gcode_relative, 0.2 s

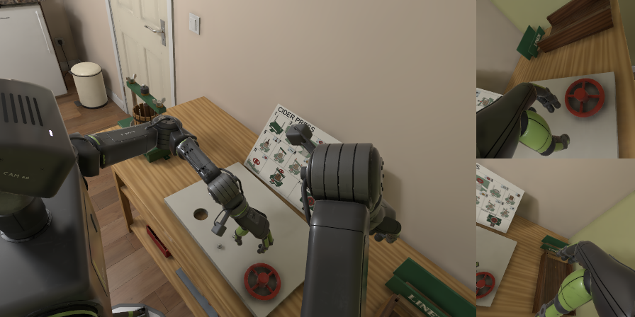R 487 -221 463, 0 0 -100, 100 0 0, 96, tips 15 -12 123, 21 106 124, 4 106 125, -13 107 122, -28 104 102. L 473 -19 119, 0 1 -100, -79 62 1, 46, tips 15 -16 125, 24 -77 125, 7 -77 126, -10 -40 66, -21 -39 59. Base. Camera 172 -366 856, 39 63 -67, 90 -42 12

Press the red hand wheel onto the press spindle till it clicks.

T1 G91 G1 X0.0 Y-0.5 Z-0.1
T2 G91 G1 X9.8 Y-46.5 Z-21.3 A-0.1 B0.2 C-2.3 S46.4
